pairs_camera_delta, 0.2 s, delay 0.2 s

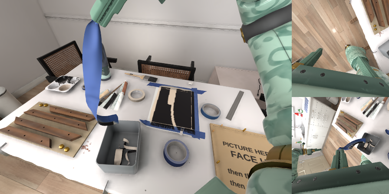R -69 -128 183, -70 53 48, 62 11 78, 1. L -510 164 90, 0 72 69, 88 -33 35, 110. Base. Head -29 44. Camera 1271, 0 -72 -69

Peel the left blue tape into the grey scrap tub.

R: position x=-12 y=+21 z=-22 rotation rx=-1.5 ry=-3.3 rz=-1.0 grip=-1 | L: position x=+0 y=+0 z=+0 | base forward=+0 left=+0 turn_left=+0.0
